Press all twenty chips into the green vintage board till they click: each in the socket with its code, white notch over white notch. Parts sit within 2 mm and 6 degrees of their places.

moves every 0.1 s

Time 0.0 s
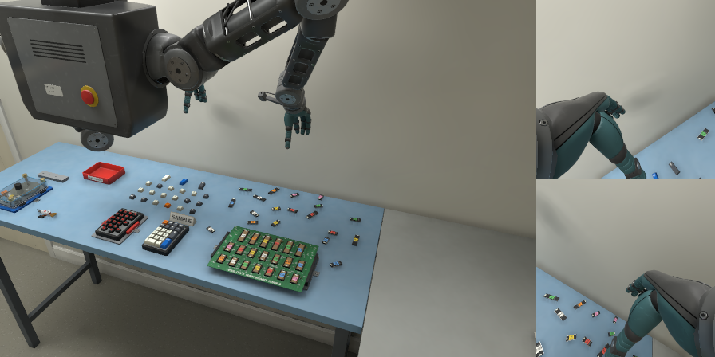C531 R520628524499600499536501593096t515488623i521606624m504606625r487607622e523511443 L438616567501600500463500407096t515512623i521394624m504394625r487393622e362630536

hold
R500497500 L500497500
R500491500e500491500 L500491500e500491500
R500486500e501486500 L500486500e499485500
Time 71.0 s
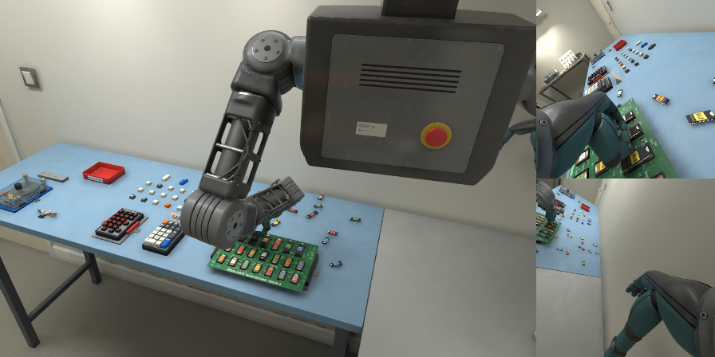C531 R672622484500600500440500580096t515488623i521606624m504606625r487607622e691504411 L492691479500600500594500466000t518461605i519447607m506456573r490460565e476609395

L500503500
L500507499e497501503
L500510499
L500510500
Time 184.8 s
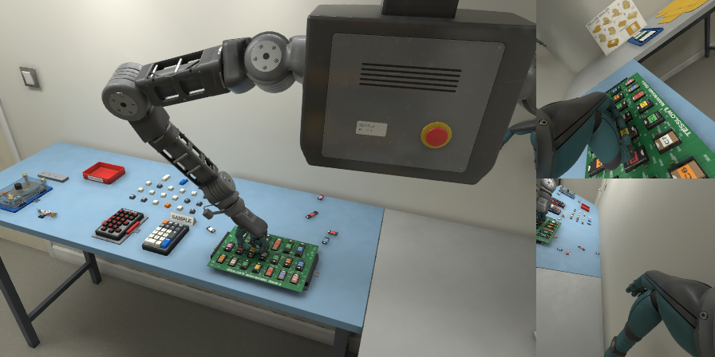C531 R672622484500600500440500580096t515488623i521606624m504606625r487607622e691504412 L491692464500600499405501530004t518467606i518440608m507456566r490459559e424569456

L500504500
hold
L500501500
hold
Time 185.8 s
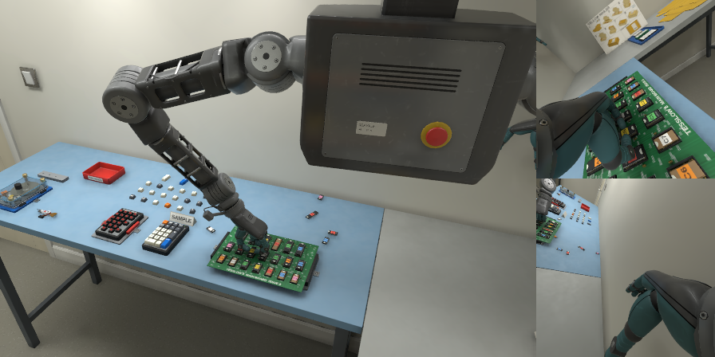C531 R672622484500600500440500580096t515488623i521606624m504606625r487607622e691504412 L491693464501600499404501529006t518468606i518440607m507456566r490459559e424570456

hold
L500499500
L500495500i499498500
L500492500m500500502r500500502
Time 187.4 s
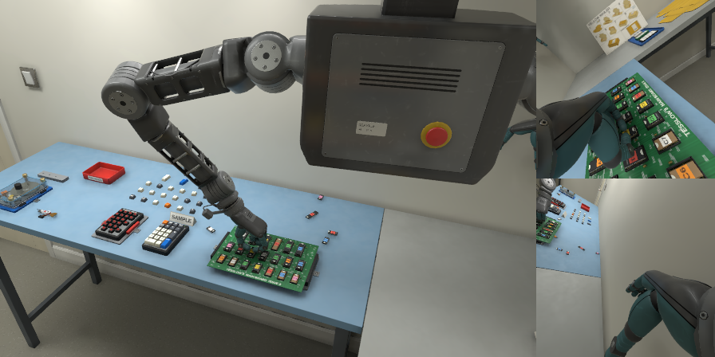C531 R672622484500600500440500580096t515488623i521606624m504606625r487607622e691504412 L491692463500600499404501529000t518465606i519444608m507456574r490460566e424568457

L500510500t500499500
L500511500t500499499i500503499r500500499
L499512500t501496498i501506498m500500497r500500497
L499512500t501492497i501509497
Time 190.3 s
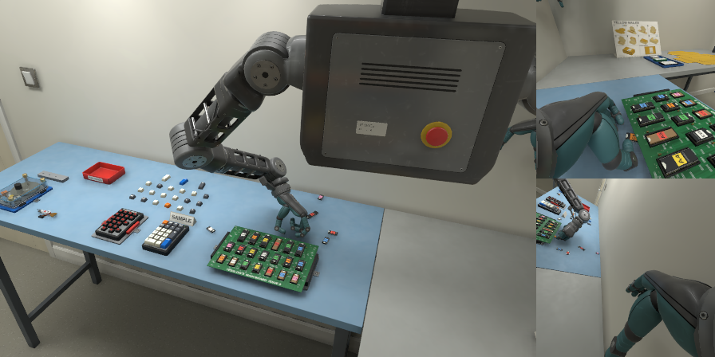C531 R672622484500600500440500580096t515488623i521606624m504606625r487607622e691504412 L520696484482584450406501534018t517476607i517430607m506456574r490460566e452608469

L497512494
L498507495
L500504498
hold
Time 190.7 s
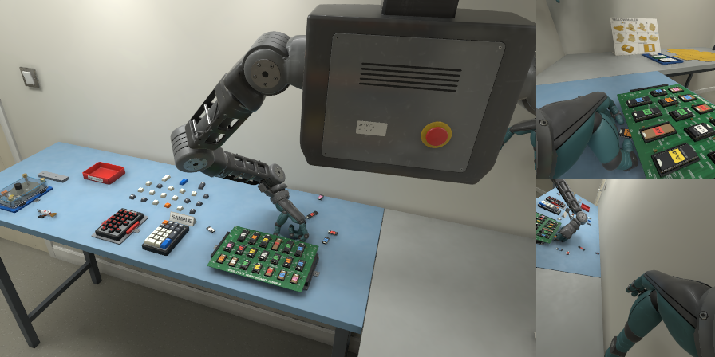C531 R672622484500600500440500580096t515488623i521606624m504606625r487607622e691504412 L519699482482585450406500534018t518476606i517430607m506456574r490460566e453609468

Lt499500500
Li500500501
Lt500494500i501505501
Lt500488500i501511501
Lt500494500i500501500
Lt500498499i500502498m500500499r500500498
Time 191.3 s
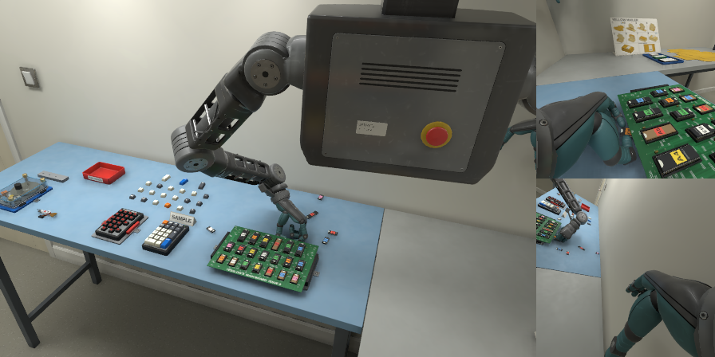C531 R672622484500600500440500580096t515488623i521606624m504606625r487607622e691504412 L519699482482585450406501534007t518468606i518436608m506456574r490460566e453609468

Lt500497498i501504497m500500497r500500497
Lt500497498i501506498
L499500500t500496499m500500497r500500497
L498499502i500504500m500500497r500500497
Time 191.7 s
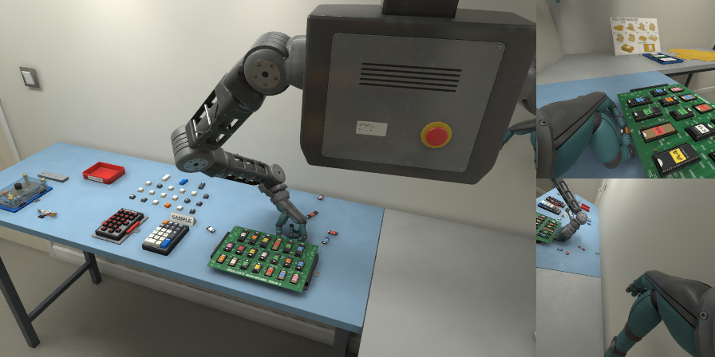C531 R672622484500600500440500580096t515488623i521606624m504606625r487607622e691504412 L519699482482585450406501534004t518467605i518438606m506456571r490459563e453609468

L497499505i500503500m500500497
L496499509t500498500m500500497r500500497
L495499512t500499499i500502499m500500497
L495500513t500498499r500499498
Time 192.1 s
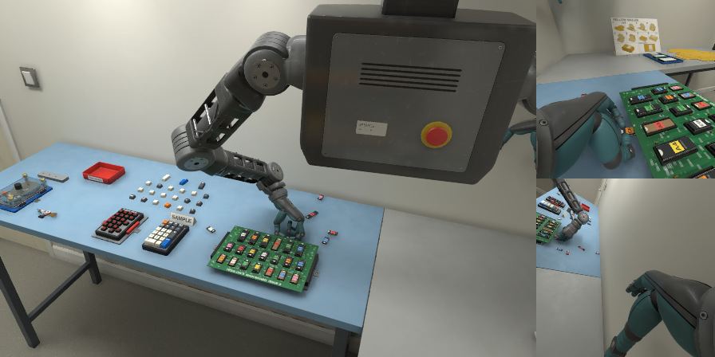C531 R672622484500600500440500580096t515488623i521606624m504606625r487607622e691504412 L517699485482585450406500534004t518466606i518439607m506456567r490459560e453609469

L495500512m500499499
L496500509i500503499
L497501505
hold
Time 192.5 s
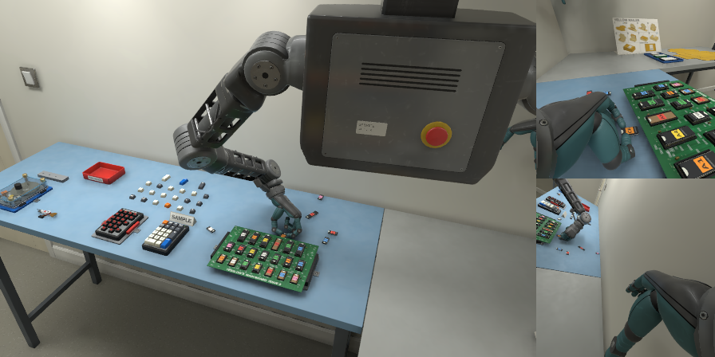C531 R672622484500600500440500580096t515488623i521606624m504606625r487607622e691504412 L516699489482585450406501534004t518467606i518439607m506455566r490458559e454609470

L500500500
hold
hold
Lt500499500i500501500
L500499500t501500500i500501500
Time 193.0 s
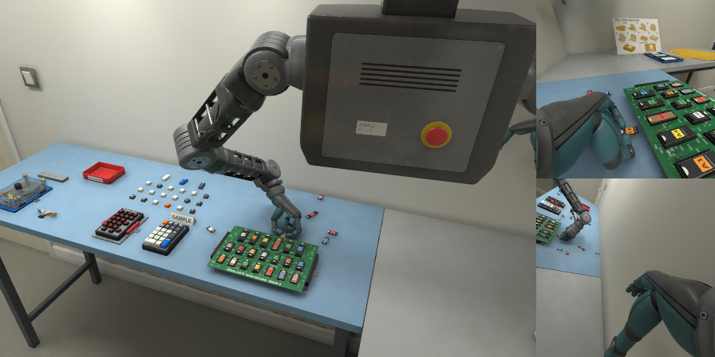C531 R672622484500600500440500580096t515488623i521606624m504606625r487607622e691504412 L516699489482585450406500534004t518467606i518439607m506455566r490458559e454609470

L500498500t500502500i500498500
L500498501t500505500i500495500
L501495503
L503490507501499499500i499497500m500501504r500501504
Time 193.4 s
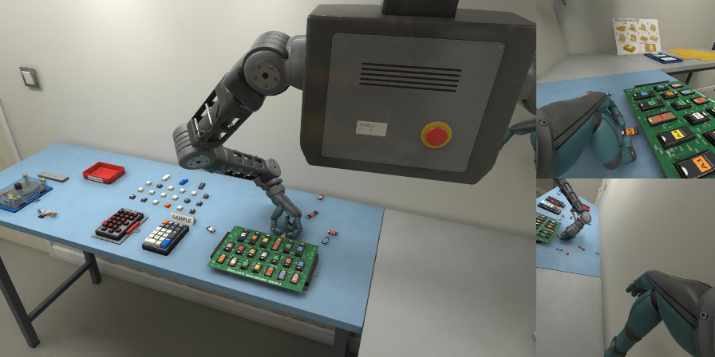C531 R672622484500600500440500580096t515488623i521606624m504606625r487607622e691504412 L516698489482585450406500534010t518471606i518435607m506455566r490458559e454608471

L503486508510499496500t499502500m500500505r500501505
L502485506520500493500m500500506r500501505
L497486495528500490500m500500505r500500504
L495488486530500489500
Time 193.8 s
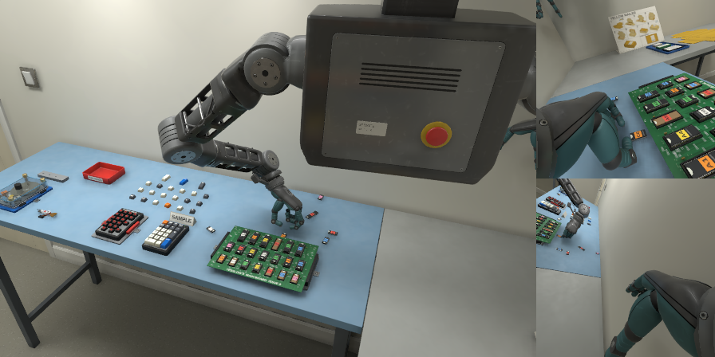C531 R672622485500600500440500580096t515488623i521606624m504606625r487607622e691504412 L517693492491596473406500534012t517472606i517434607m506456572r490460564e443601465

L494490484525500491500
L497493490517500493500
L499497497508500496500
hold
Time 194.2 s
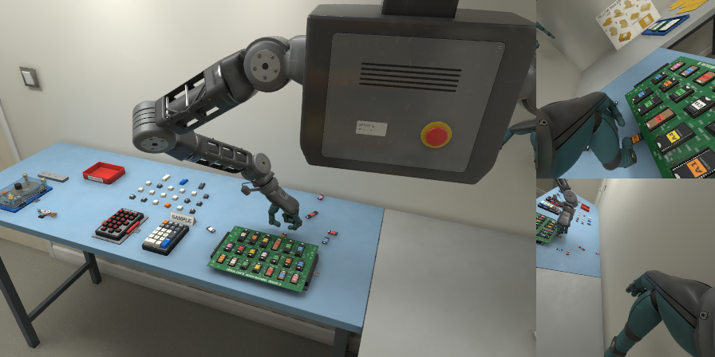C531 R672622484500600500440500580096t515488623i521606624m504606625r487607622e691504412 L515690488500600499406501534012t517473606i517434607m506456574r490459566e434590458

L500500500500500500500
hold
hold
hold
L501512500500505500500
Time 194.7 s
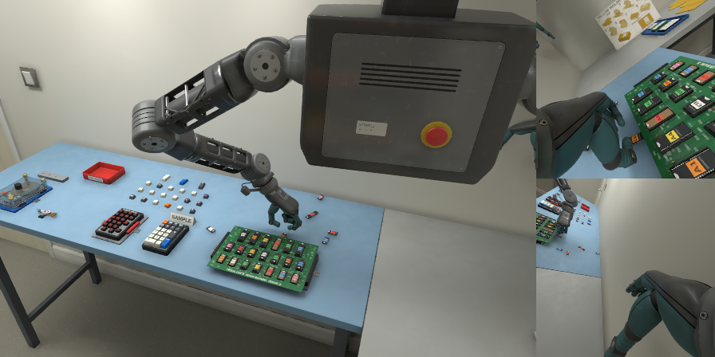C531 R672622484500600500440500580096t515488623i521606624m504606625r487607622e691504412 L515690488500600499406500534012t517473606i517434607m506456574r490459566e434590458

L501522499500510500500
L502523499500508500500
L500517500500504500500
L499511500
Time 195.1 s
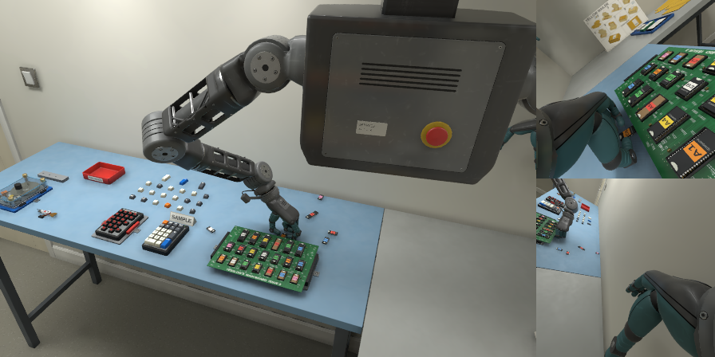C531 R672622484500600500440500580096t515488623i521606624m504606625r487607622e691504412 L516699488501600499410501543012t517473606i517434607m506456574r490459566e438597458

L500506500
L500503500
hold
Li500499501
hold
Lt500496501i500504501
hold
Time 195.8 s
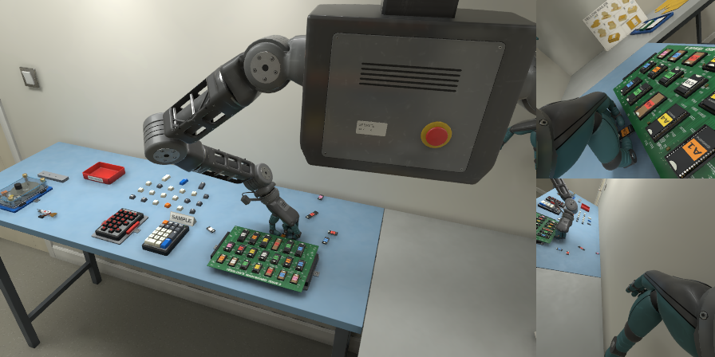C531 R672622484500600500440500580096t515488623i521606624m504606625r487607622e691504412 L516700488501600499410501543012t517472606i518434607m506456574r490459566e439598458

Lt500496500i500505500
Lt500497500i500505500
Li500505500
Lt500498500
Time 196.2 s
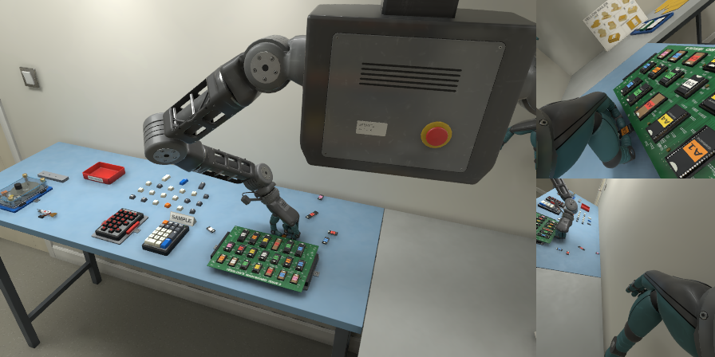C531 R672622484500600500440500580096t515488623i521606624m504606625r487607622e691504412 L516699488501600499410501543005t517468607i518439608m506456574r490459566e439598458

Lt500501499i500501499
Lt500499498i500502498m500500498r500500498
Lm500500497r500500497
L500498501t501498499i501503499m500500497
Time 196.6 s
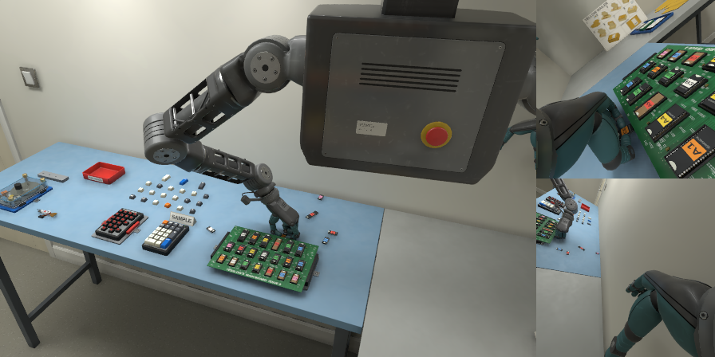C531 R672622484500600500440500580096t515488623i521606624m504606625r487607622e691504412 L516700488500600499410501543005t517467605i518440607m506456572r490459564e439598458

L500496501i500503500m500500497r500500497
L500496501m500500497r500500497
L501496501m500500497
L501491501t500498500i501504499m500500497r500499498
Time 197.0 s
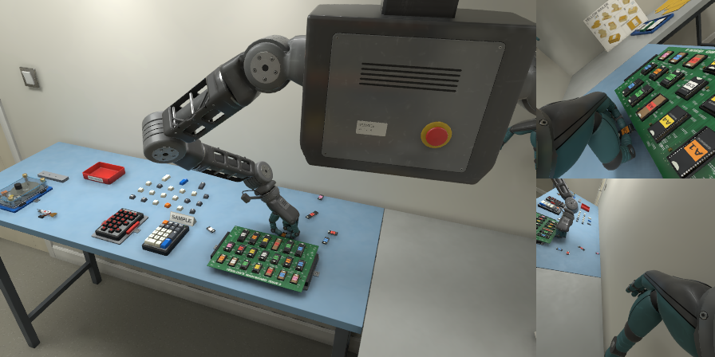C531 R672622484500600500440500580096t515488623i521606624m504606625r487607622e691504412 L516698489500600499410501543004t518467606i518440608m506456568r490459560e438597458

L499485500
L491480494
L481479487500499500500
L465482477500497500500t499497498r500500499
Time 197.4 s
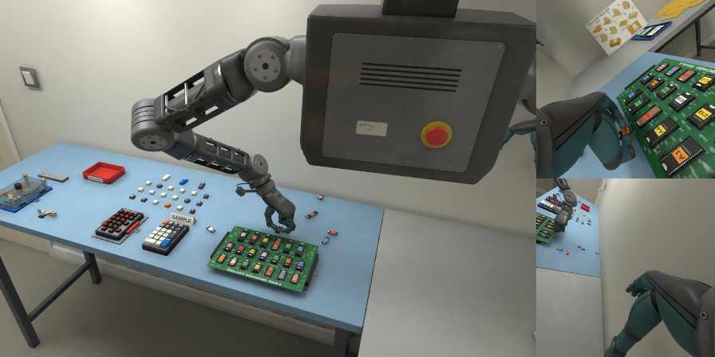C531 R672622484500600500440500580096t515488623i521606624m504606625r487607622e691504412 L510689485500600500409501542004t518468607i519441608m506456566r490458559e433589458

L454486469500497500500
L448493465500497500500
L448498465500497499500
L449502466500497499500
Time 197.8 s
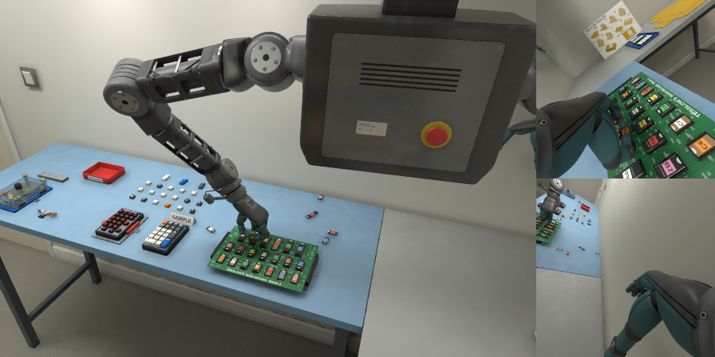C531 R672622484500600500440500580096t515488623i521606624m504606625r487607622e691504412 L489687470501600500407501538004t517467606i519440608m506456566r490458559e424567459

L450504467500497500500
L457506472500497501500
L466506477
L478505485500498500500
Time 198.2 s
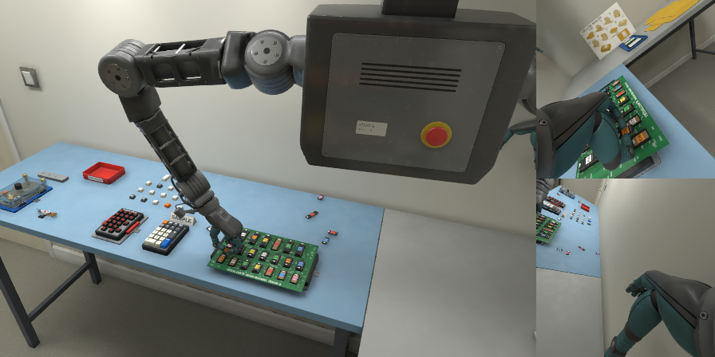C531 R672622484500600500440500580096t515488623i521606624m504606625r487607622e691504412 L472689459500600500406500534004t517467606i519440608m506456566r490458559e423557462

L487503491
L494501497
L499500499
hold
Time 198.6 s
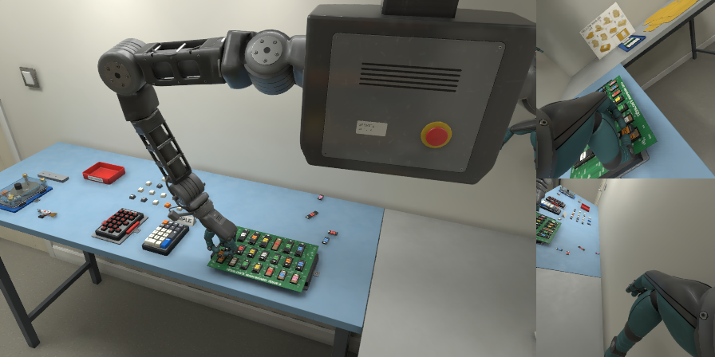C531 R672622484500600500440500580096t515488623i521606624m504606625r487607622e691504412 L470690457500600500406500533004t517467606i519440608m506456566r490458559e423556463

hold
hold
L500504501500499500500
L499508501500498500500t500498499i500504497
L499508500
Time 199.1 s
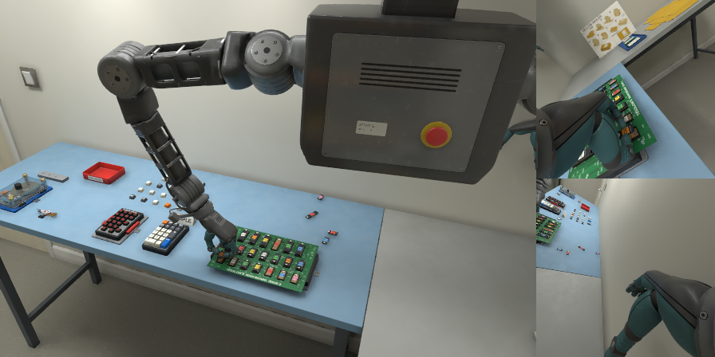C531 R672622484500600500440500580096t515488623i521606624m504606625r487607622e691504412 L470691458500600500405500532004t517467606i518440608m506456566r490458559e423558461

L500506500500499500500
L500504501
L500503500
hold
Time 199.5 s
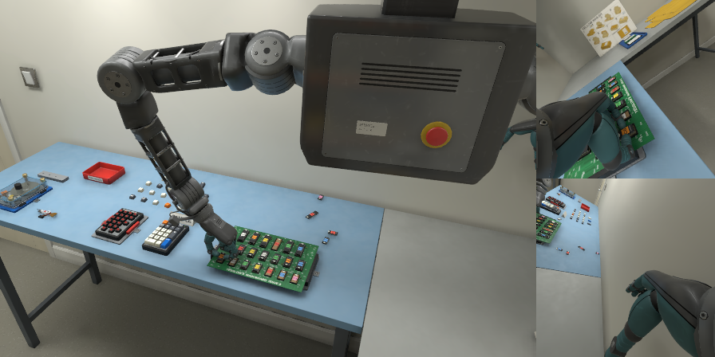C531 R672622484500600500440500580096t515488623i521606624m504606625r487607622e691504412 L470693458500600500405500531004t518467606i518440608m506456566r490458559e423560460

hold
hold
Lt500499499i500502499
L500500500t501500500i500501500
Lt500502500i500498500
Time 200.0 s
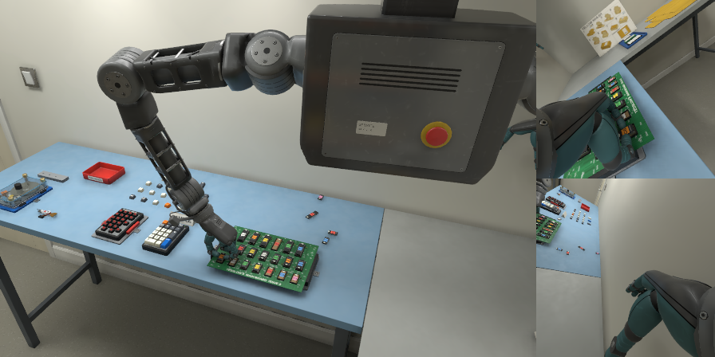C531 R672622484500600500440500580096t515488623i521606624m504606625r487607622e691504412 L470693458500600500405500531004t518467607i518440608m506456566r490458559e423560459

Lt500505501i500496500
Lt500504500
Lt500502500i500497500m500500501r500500501
Lm500500504r500501504
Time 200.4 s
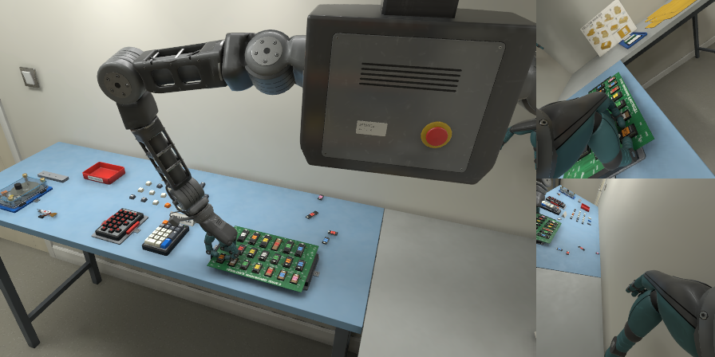C531 R672622484500600500440500580096t515488623i521606624m504606625r487607622e691504412 L470693458500600500405500531010t518472607i518436608m506456567r490458559e423560459

Lm500500506r500501505
L500497500t500499500m500500505r500501505
L500492500i499500500m500500504
L500491500r500500502
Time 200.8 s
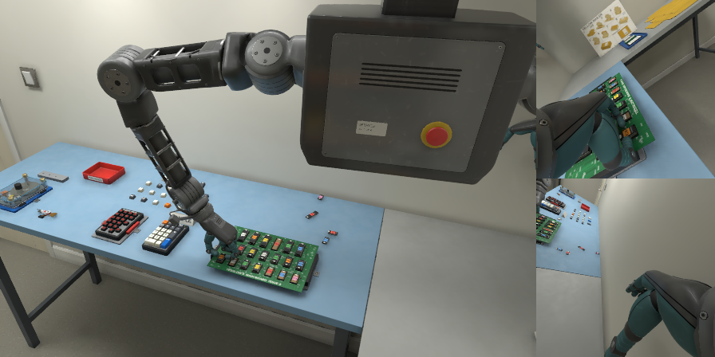C531 R672622484500600500440500580096t515488623i521606624m504606625r487607622e691504412 L470691458500600500405500531010t518471607i518436608m506456573r490460565e423557462

hold
L500499500r500500501
hold
hold
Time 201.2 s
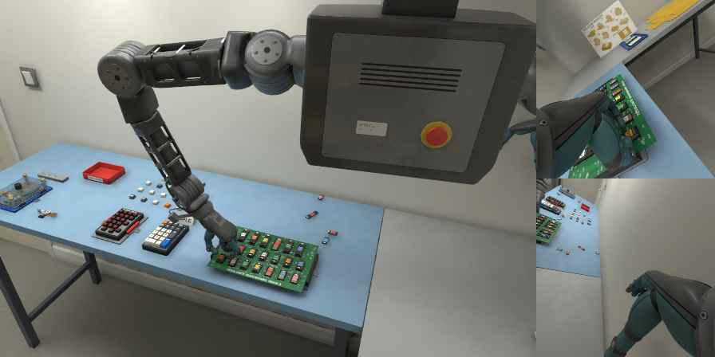C531 R672622484500600500440500580096t515488623i521606624m504606625r487607622e691504412 L470691458500600500405500531010t518471607i518436608m506456574r490460566e423557462

hold
L499500499t500495500i501505500
L498500499
L498501499i501505500
L499501499i500505500
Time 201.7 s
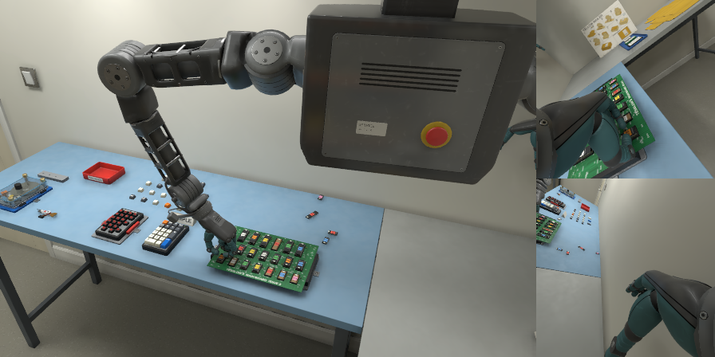C531 R672622484500600500440500580096t515488623i521606624m504606625r487607622e691504412 L469691457500600500405500531003t518466607i518440608m506456574r490460566e423557462

L500502499t499499499i500504500
L500503499t499498500
L500507500t500497500
L500510500t500497500
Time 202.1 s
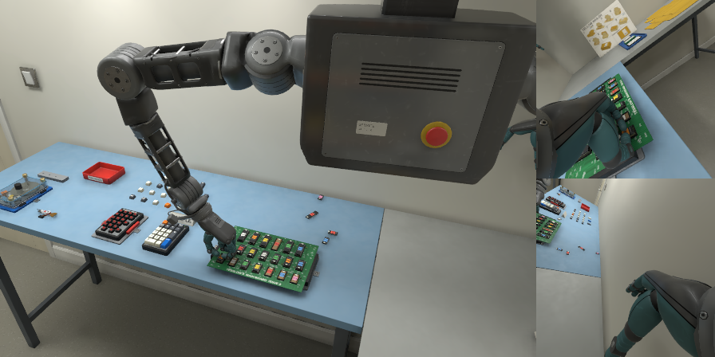C531 R672622484500600500440500580096t515488623i521606624m504606625r487607622e691504412 L469692457500600500405500531000t517465607i519444607m506456574r490460566e423559460

L500511500t500499499i500502500
L500512500500500500500t501495497i501506499m500500498r500500498
Lt501491495i501509498m500500497r500500497
Lt501490495m500500497
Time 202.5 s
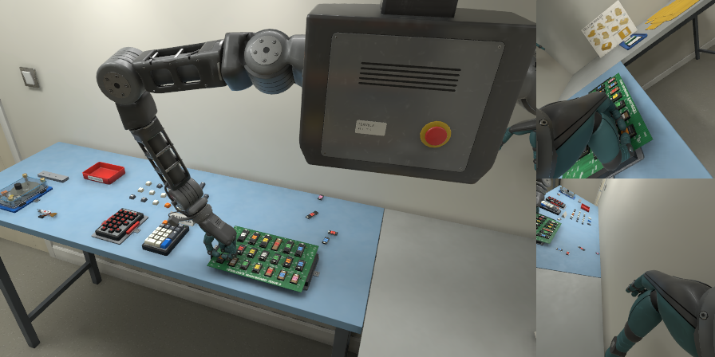C531 R672622485500600500440500580096t515488623i521606624m504606625r487607622e691504412 L469693457501600499405501531000t518465605i519446604m506456572r490460564e423560459

Lt501490496i501508499m500500497r500500497
Lm500500497r500500497
L500508499i501507500
L500498499t501494498i500502502m500501500r500500501
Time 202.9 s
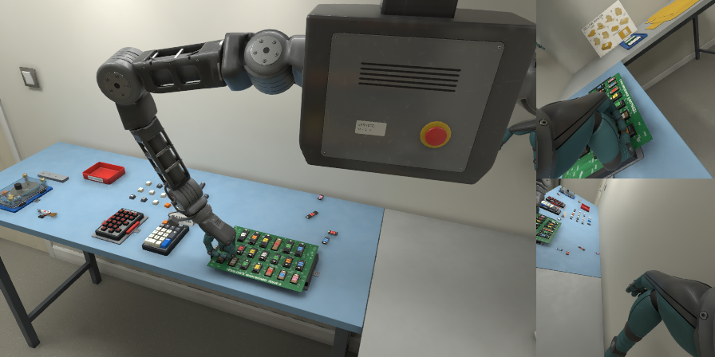C531 R672622485500600500440500580096t515488623i521606624m504606625r487607622e691504412 L469693457501600499405501531000t518465605i520448603m507456569r490460561e423560459

L501487500t500502501i498493504m500500502r500500504
L510481506500502500500t500509503i498484504r500500505
L516483514500503500500t500510502i498486503m500500502r500500504
L525491521500505499500i499492501m500500502
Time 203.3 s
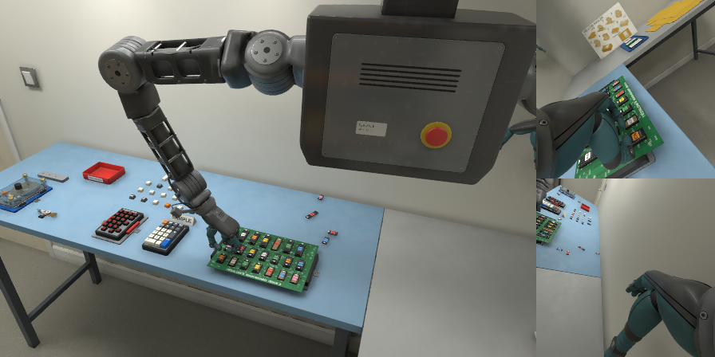C531 R672622485500600500440500580096t515488623i521606624m504606625r487607622e691504412 L472688460500600499406501533008t518470607i518436608m507457571r490460565e423555464

L531497524500506499500m500500504
L534500527500507500500
L539500532500508500500
L545500537500509501500
